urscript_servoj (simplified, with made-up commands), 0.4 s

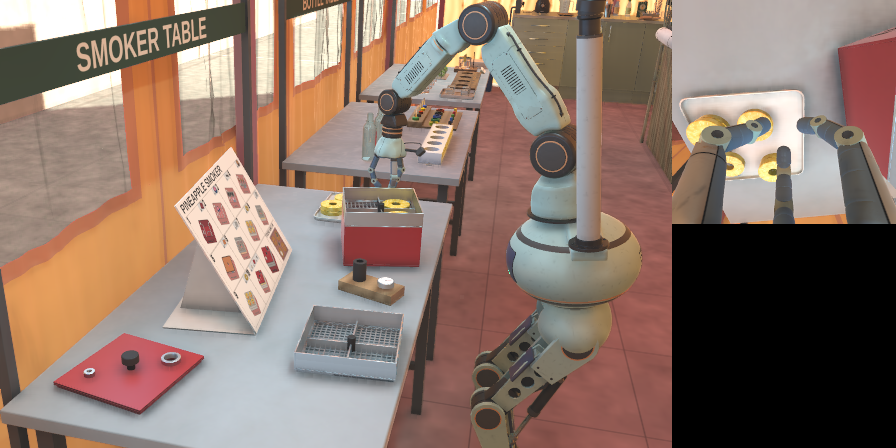R joints 23 25 107 9 41 -85, 430 -174 121, 2 4 -100, 57 82 5, 35, tips 0 -26 147, 22 13 146, -22 13 147. Torso joints 270. Base. Camera 149 1821 785, 20 -91 -37, -97 -22 2
servoj([0.3976, 0.4360, 1.8654, 0.1576, 0.7075, -1.4759])
rq_move(192)
set_thumb([0.000, -0.026, 0.147])
set_index([0.022, 0.013, 0.146])
set_middle([-0.022, 0.013, 0.147])
set_torso([0.270])
set_base([0.000, 0.000, 0.0000])

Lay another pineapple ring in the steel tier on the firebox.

servoj([0.4505, 0.6073, 1.7658, 0.0967, 0.6343, -1.4613])
set_middle([-0.022, 0.012, 0.147])
